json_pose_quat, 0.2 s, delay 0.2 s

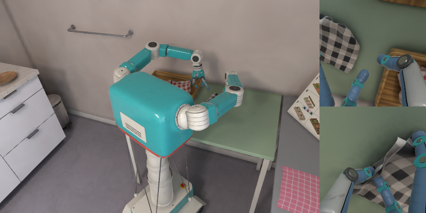R 594 -114 28, 0 3 -100, 1 100 3, 0, tips 0 -5 123, 76 0 122, 0 7 121, -75 0 122. L 498 58 145, -1 -11 -99, -97 24 -2, 22, tips 0 18 123, 96 0 108, 0 -18 124, -92 0 112. Base. Camera -613 -785 1095, 51 59 -62, 70 -71 -9
{"right": {"position": [0.594, -0.114, 0.028], "rotation": [0.002, 0.006, 1.000, 0.016], "gripper": 0.000, "thumb": [0.000, -0.005, 0.123], "index": [0.076, 0.000, 0.122], "middle": [0.000, 0.007, 0.121], "ring": [-0.075, 0.000, 0.122]}, "left": {"position": [0.498, 0.058, 0.145], "rotation": [0.037, 0.614, -0.788, 0.040], "gripper": 0.022, "thumb": [0.000, 0.018, 0.123], "index": [0.096, 0.000, 0.108], "middle": [0.000, -0.018, 0.124], "ring": [-0.092, 0.000, 0.112]}, "base": [0.000, 0.000, 0.000]}

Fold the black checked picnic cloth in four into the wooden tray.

{"right": {"position": [0.606, -0.140, 0.028], "rotation": [0.002, -0.024, 1.000, 0.004], "thumb": [0.000, 0.012, 0.111], "index": [0.075, 0.000, 0.121], "middle": [0.000, -0.015, 0.106]}, "left": {"position": [0.499, 0.058, 0.145], "thumb": [0.000, 0.019, 0.123], "ring": [-0.096, 0.000, 0.108]}}
